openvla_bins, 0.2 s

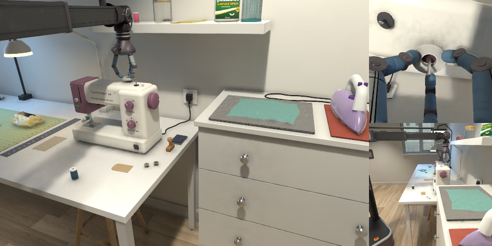R -254 -216 1151, 3 92 40, -73 -26 64, 39, tips 0 -28 146, 24 13 146, -24 14 146. Camera 579, -2 -92 -40

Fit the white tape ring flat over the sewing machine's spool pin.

128 131 130 128 128 128 44 128 128 128 128 128 128 128 128 128
